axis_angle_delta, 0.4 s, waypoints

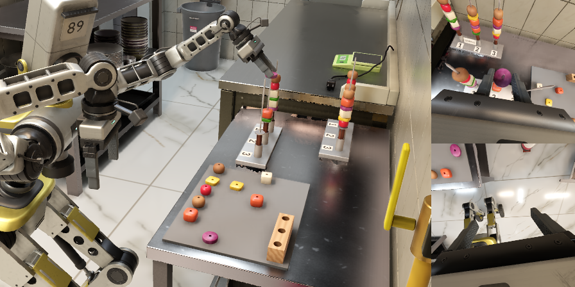R 278 -292 276, 0 0 -100, 0 -100 0, 110. L 593 406 275, 71 -11 -69, -16 -99 -1, 36. Base. Camera 603 -1158 812, -10 88 -46, 99 14 5

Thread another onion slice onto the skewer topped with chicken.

right position: 0.1 0.1 0.0; rotation: -0.67 0.74 0.00 0.1
left position: 0.1 0.1 -6.2; rotation: 0.11 0.99 0.01 1.2; gripper: 3.3
base: 0.0 0.0 0.0
